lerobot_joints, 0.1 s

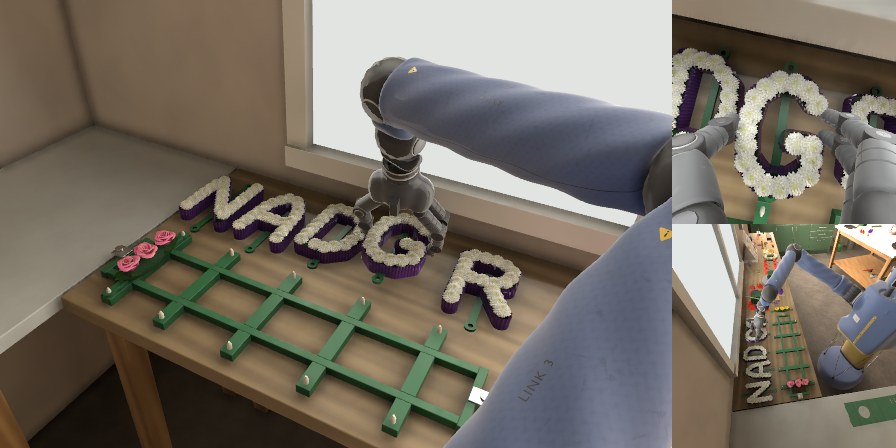R joints 127 37 -124 95 -68 9 -115, 907 -290 72, 34 -5 -94, -16 -99 0, 104, tips 0 -68 177, 15 58 178, -15 59 178. Torso joints 450. Base. Camera 59 -315 683, 80 14 -58, 19 -98 2
{"j1.pos": 126.8, "j2.pos": 36.6, "j3.pos": -123.6, "j4.pos": 95.4, "j5.pos": -68.2, "j6.pos": 9.3, "j7.pos": -114.9, "grip.pos": 68, "thumb_x.pos": 0.0, "thumb_y.pos": -68.0, "thumb_z.pos": 176.5, "index_x.pos": 15.2, "index_y.pos": 57.8, "index_z.pos": 178.0, "middle_x.pos": -15.2, "middle_y.pos": 58.8, "middle_z.pos": 178.2, "t1.pos": 450.0, "forward.pos": 0.0, "left.pos": 0.0, "turn_left.pos": 0.0}

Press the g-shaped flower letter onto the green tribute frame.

{"j1.pos": 128.6, "j2.pos": 34.9, "j3.pos": -121.7, "j4.pos": 95.9, "j5.pos": -70.8, "j6.pos": 11.2, "j7.pos": -112.3, "grip.pos": 58, "thumb_x.pos": 0.0, "thumb_y.pos": -38.4, "thumb_z.pos": 175.6, "index_x.pos": 15.2, "index_y.pos": 35.3, "index_z.pos": 176.9, "middle_x.pos": -15.2, "middle_y.pos": 35.9, "middle_z.pos": 176.2, "t1.pos": 450.0, "forward.pos": 0.0, "left.pos": 0.0, "turn_left.pos": 0.0}
